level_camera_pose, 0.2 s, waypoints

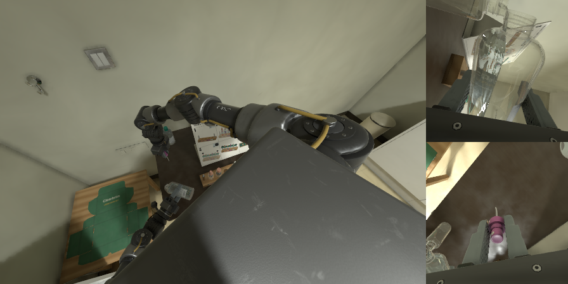R -276 712 424, 0 100 0, 20 0 98, 21. L -168 760 237, 50 -1 87, -3 -100 1, 62. Base. Head -44 54. Camera 864, 0 81 58, 100 0 0
R431678356500600500520500598021 L458690309550499587497400501062 B500500500 E500500

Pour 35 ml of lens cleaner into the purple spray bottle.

R431678356500600500520500598012 L458690309550499587496400501056 E501500
